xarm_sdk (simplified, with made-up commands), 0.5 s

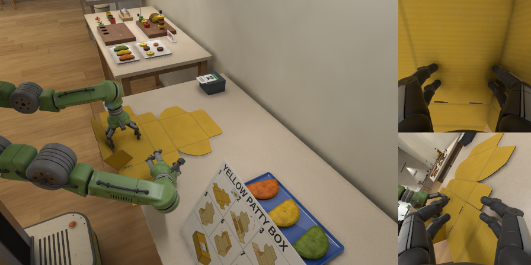R 614 -227 883, 29 88 -38, 52 -48 -71, 60, tips 18 -38 147, 18 38 147, -18 38 146, -18 -38 146. L 520 42 819, 4 -1 -100, -100 -1 -4, 101, tips 18 58 147, 18 -58 146, -18 -57 148, -18 57 147. Base. Camera 428 -913 1618, 33 69 -65, 90 -44 0
right.set_servo_cartesian([614.2, -227.0, 882.8, -118.2, -36.4, -0.6])
right.set_gripper_position(404)
right.move_thumb(18.4, -37.9, 146.6)
right.move_index(18.4, 38.1, 146.8)
right.move_middle(-18.4, 38.2, 146.4)
right.move_ring(-18.4, -37.7, 146.3)
left.set_servo_cartesian([519.6, 42.4, 819.1, -177.5, -0.9, -89.5])
left.set_gripper_position(678)
left.move_thumb(18.4, 58.5, 146.6)
left.move_index(18.4, -58.1, 146.4)
left.move_middle(-18.4, -57.1, 147.6)
left.move_ring(-18.4, 56.8, 146.7)
base.move(0.0, 0.0, 0.0)

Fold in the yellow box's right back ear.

right.set_servo_cartesian([664.0, -221.3, 868.3, -118.2, -18.4, -12.9])
right.set_gripper_position(406)
right.move_thumb(18.4, -37.3, 146.4)
right.move_index(18.4, 38.6, 146.7)
right.move_middle(-18.4, 38.3, 146.4)
right.move_ring(-18.4, -38.2, 146.2)
left.set_servo_cartesian([516.0, 42.9, 820.2, -168.5, -1.1, -89.8])
left.set_gripper_position(680)
left.move_index(18.4, -58.2, 146.1)
left.move_middle(-18.4, -57.2, 146.7)
left.move_ring(-18.4, 56.7, 147.5)
base.move(-0.1, 0.0, 0.0)
